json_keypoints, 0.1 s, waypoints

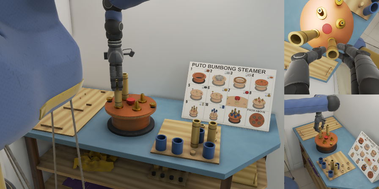R 627 -1 225, -1 -3 -100, -86 -50 2, 30, tips 0 -28 176, 15 25 178, -15 24 178. Base. Camera -397 -613 696, 83 39 -40, 43 -90 0
{"arm": {"points": [627.9, 2.7, 344.6, 648.4, 12.1, 224.1, 604.9, -13.4, 225.3], "thumb": [0.0, -28.4, 176.1], "index": [15.2, 25.1, 177.5], "middle": [-15.2, 23.9, 177.9]}, "base": [0.0, 0.0, 0.000]}

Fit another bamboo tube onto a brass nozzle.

{"arm": {"points": [627.4, 2.4, 345.4, 653.0, 14.7, 224.8, 599.6, -16.6, 226.2], "thumb": [0.0, -32.4, 176.1], "index": [15.2, 32.0, 177.5], "middle": [-15.2, 31.8, 178.0]}}
